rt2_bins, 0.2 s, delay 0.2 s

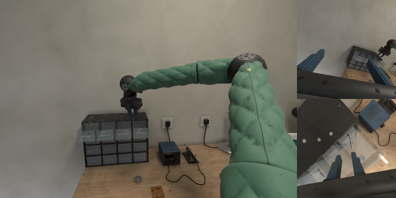R 676 -687 102, 14 -30 -94, -96 -26 -6, 26. L 696 20 262, 65 -76 -7, -75 -65 11, 110. Camera 108 -88 361, 60 -78 -18, -79 -61 0

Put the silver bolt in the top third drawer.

0 126 126 128 128 127 127 196 128 128 128 128 128 128 0
